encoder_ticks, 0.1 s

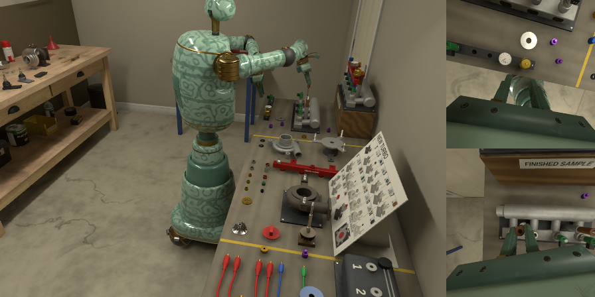R joints 99 -7 -99 50 -130 93 -135, 619 30 194, 36 -9 -93, -23 -97 1, 17. L joints 89 25 -96 132 97 -102 112, 335 40 141, 23 -12 -97, -47 -88 0, 37. Torso joints 374. Base. Camera -371 -1675 851, 23 83 -50, 96 -27 0
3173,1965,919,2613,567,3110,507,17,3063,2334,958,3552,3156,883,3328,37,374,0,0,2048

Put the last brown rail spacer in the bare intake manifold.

3148,1962,912,2605,560,3086,521,0,3063,2333,958,3552,3156,883,3328,37,374,0,0,2048
